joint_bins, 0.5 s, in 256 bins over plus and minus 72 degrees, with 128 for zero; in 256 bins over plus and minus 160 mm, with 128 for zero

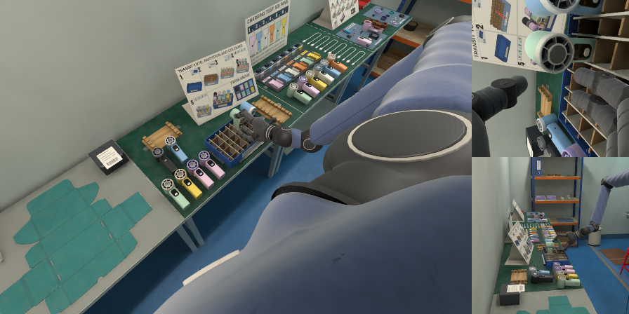R joints 54 79 -119 114 45 -24 -112, 635 -522 942, 90 8 -42, -42 -4 -91, 56, tips 0 -40 176, 15 38 178, -15 38 178. Torso joints 917. Base. Camera 108 -57 1720, 43 -35 -83, -64 -77 0

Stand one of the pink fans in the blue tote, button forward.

147 128 141 140 51 106 167 94 128 128 128 128 128 128 128 128 128 128 128 128 128
